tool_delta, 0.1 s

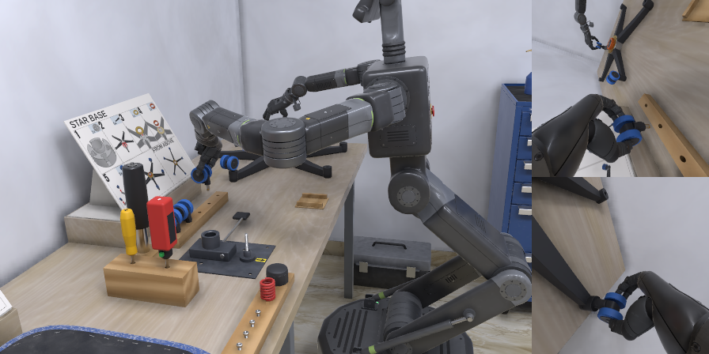R 24 499 2237, -2 85 53, -100 -2 0, 41, tips 13 17 124, 24 72 125, 6 73 124, -10 43 56, -22 41 51. L -206 450 1434, -43 89 14, -31 0 -95, 41, tips 15 -19 124, 23 -74 125, 6 -75 125, -10 -42 56, -22 -41 51. Base. Camera 591, -1 32 95, 100 4 0

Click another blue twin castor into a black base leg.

R500499501500500500485t505539487i498482495m500482494r500500500l500500500 L499500500500500500486t503464487i498520495m500519493r500500501l500500500 B500500500
